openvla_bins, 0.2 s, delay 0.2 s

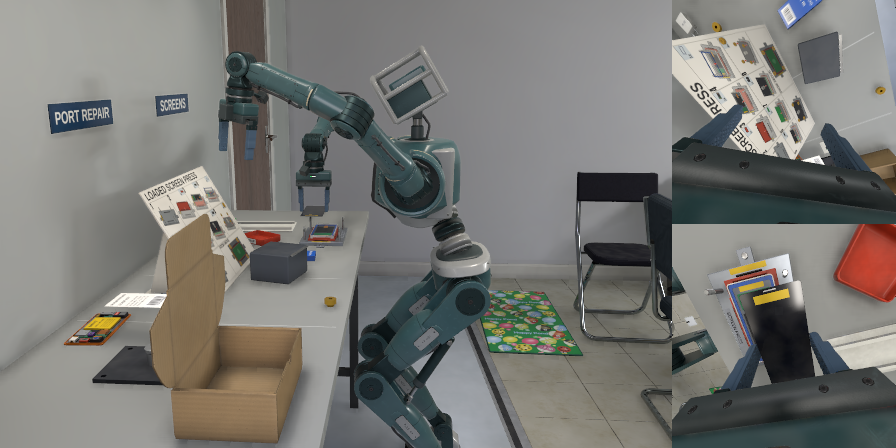R -71 -53 1979, 0 97 23, -100 -2 8, 70. L -251 -184 1525, -11 96 26, 65 27 -71, 110. Base. Camera 504, -1 -97 -23

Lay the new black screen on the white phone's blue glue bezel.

131 144 131 128 128 128 157 128 128 128 128 128 128 255 128 128 128
